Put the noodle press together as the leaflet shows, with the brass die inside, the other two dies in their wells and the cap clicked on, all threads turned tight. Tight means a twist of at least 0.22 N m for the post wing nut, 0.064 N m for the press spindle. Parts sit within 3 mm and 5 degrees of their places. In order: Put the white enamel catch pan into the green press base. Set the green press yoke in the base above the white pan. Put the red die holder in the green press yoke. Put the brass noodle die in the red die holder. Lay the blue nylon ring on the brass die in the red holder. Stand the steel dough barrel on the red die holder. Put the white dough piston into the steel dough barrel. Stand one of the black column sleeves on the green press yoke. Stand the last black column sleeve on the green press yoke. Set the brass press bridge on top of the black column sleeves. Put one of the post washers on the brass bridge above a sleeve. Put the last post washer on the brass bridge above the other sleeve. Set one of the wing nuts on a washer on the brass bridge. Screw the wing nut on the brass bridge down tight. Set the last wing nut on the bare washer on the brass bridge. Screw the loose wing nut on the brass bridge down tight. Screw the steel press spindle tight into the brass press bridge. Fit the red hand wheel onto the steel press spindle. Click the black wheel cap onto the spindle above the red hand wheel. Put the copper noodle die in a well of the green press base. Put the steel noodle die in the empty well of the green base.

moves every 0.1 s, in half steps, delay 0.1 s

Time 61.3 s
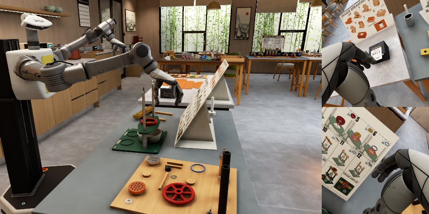C517 R507570488501600500599499487065t512510634i526591636m507591636r489543571e395539481 L431540675500600500401500487104t509510633i525388635m506387635r489387631e361501746

R461506394498516498500
R453506397500514500500
R454510409500512500500
R458516421498510500500
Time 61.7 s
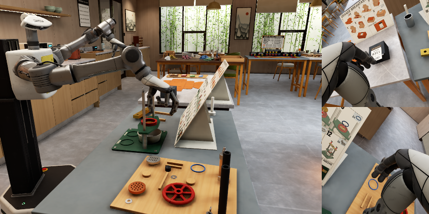C517 R499572465501600500597499476065t512510634i526591636m507591636r489543571e385538473 L431540675500600500401500487104t509510633i525388635m506387635r489387631e361501746

R470516448498506500500
R485506479
R494498496
hold
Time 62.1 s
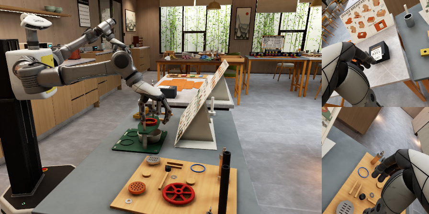C517 R494575456501600500596499473065t512510634i526591636m507591636r489543571e382538471 L431540675500600500401500487104t509510633i525388635m506387635r489387631e361501746

hold
Ri500501500
Rt499496501i498507501m499488495
Rt498488501i494514501m498467479
Rt497483499i493516499m499461459
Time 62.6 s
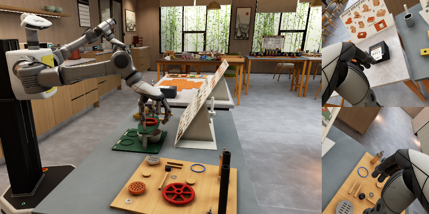C517 R494575456501600499596499473066t511505635i523600637m505574628r489543571e382538471 L431540675500600500401500487104t509510633i525388635m506387635r489387631e361501746

Rt498485498i493513497m501472457
Ri496507498
Rm501497489
Rm500500494
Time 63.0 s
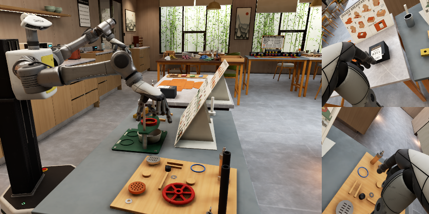C517 R494575456501600499596499473073t509490633i516613634m506546585r489543571e382538471 L431540675500600500401500487104t509510633i525388635m506387635r489387631e361501746

Rm500501495
B503500500
B511500500
B523500500
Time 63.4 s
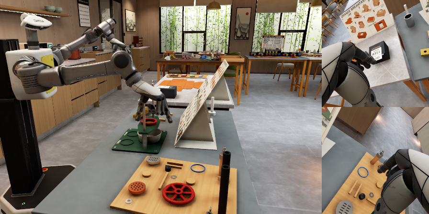C517 R495574456501600499596499473074t509490633i516612634m506547580r489543571e384539471 L432540675500600500401500487104t509510633i525388635m506387635r489387631e363501746

B535501500
B543501500
B547500500
B548500500
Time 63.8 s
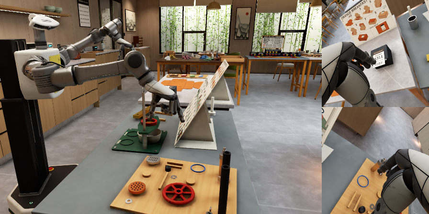C517 R514575459501600499596499473074t509490633i516612634m506547580r489543571e402539474 L451541678500600500401500487104t509510633i525388635m506387635r489387631e380501748

B545501500
B538501500
B529500500
B517500500
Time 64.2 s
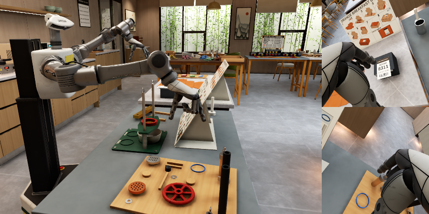C517 R529575461501600499596499473074t509490633i516612634m506547580r489543571e417538476 L466541680500600500401500487104t509510633i525388635m506387635r489387631e396501751

hold
hold
hold
hold
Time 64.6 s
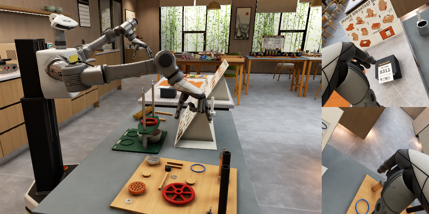C517 R531574461501600499596499473074t509490633i516612634m506547580r489543571e418538476 L467540680500600500401500487104t509510633i525388635m506387635r489387631e397501751

hold
hold
hold
hold
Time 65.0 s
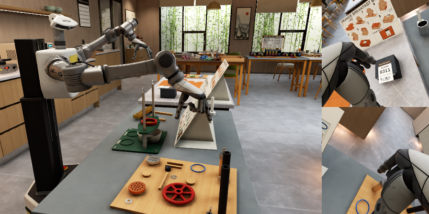C517 R532575461501600499596499473074t509490633i516612634m506547580r489543571e419538476 L468541680500600500401500487104t509510633i525388635m506387635r489387631e398501751

R496496502
hold
R498504498t501506501i500497501
R497518484500502500500t502509501i500494501
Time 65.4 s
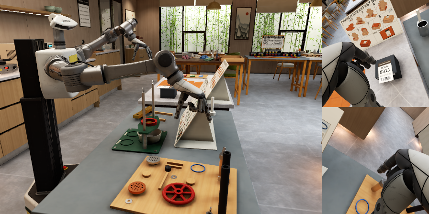C517 R531575461501600499596499473074t509490633i516612634m506547580r489543571e419539476 L468540680500600500401500487104t509510633i525388635m506387635r489387631e398501751

R496538470500504500500t502511501i500491501
R493556460500506500500t502511500i500491500
R493566454500508500500t502510498i500491500
R497570452500510500500t502510494i500490497
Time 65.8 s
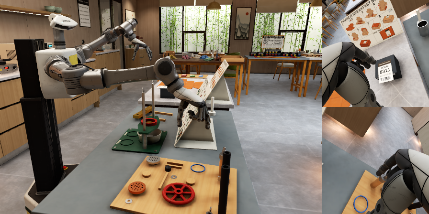C517 R531585454500600500595500470054t511504634i516601636m506547580r489543571e419543477 L468540680500600500401500487104t509510633i525388635m506387635r489387631e398501751

R503572456500510500500t501505496i500490494
R513572463500508500500t501504496i500496497
R518566471498506500500i500496496
R515552483498504498500t500506499i500495500m500500499r500500499
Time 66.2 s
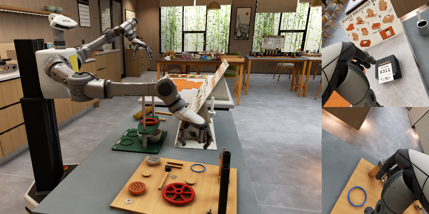C517 R533601444499600501593501464040t513513628i516590631m506547580r489543571e427551483 L468540680500600500401500487104t509510633i525388635m506387635r489387631e398501751

R508534493t500500499i500500499m500499500r500500501
R500514500498502498500t500501500i500499500r500500501
Rt500506499i501493498m500500498r500500498
Rt500499500i500501499m500501500r500500499
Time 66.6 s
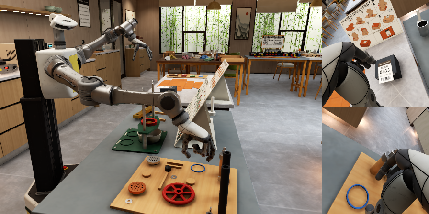C517 R534608442500600500593500462036t513515628i517587630m506547580r489543572e429554485 L468540680500600500401500487104t509510633i525388635m506387635r489387631e398501751

Ri500503499m500500501
Ri499504500r500500501
hold
R499512508
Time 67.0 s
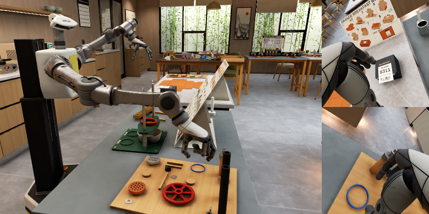C517 R534608442500600500592500462038t513514627i516588629m506547581r489543571e429554485 L468540680500600500401500487104t509510633i525388635m506387635r489387631e398501751

R501532516
R501544516500500502500
R501544512
R499534508
